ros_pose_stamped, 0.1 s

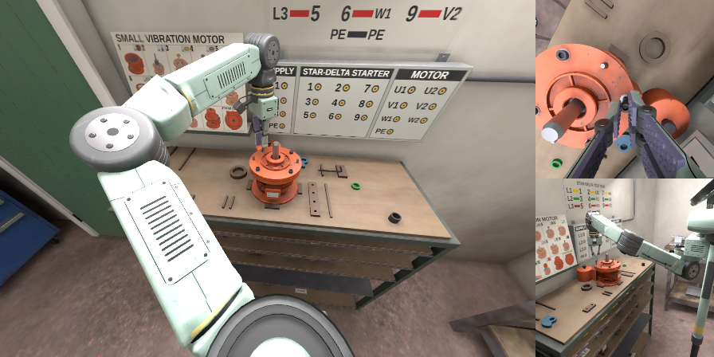R 748 107 179, 0 0 -100, 78 62 0, 9. Base. Head 9 43. Camera 238 13 495, 72 11 -68, 15 -99 0
pose: {position: {x: 0.7481, y: 0.1067, z: 0.1791}, orientation: {x: -0.435, y: -0.900, z: 0.000, w: 0.001}}
gripper: {position: 0.0089}
base: {forward: 0.0000, left: 0.0000, turn_left: 0.000}
head: {pan: 0.153, tilt: 0.754}

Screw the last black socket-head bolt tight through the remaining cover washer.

pose: {position: {x: 0.7480, y: 0.1076, z: 0.1771}, orientation: {x: -0.435, y: -0.900, z: 0.000, w: 0.001}}
gripper: {position: 0.0076}
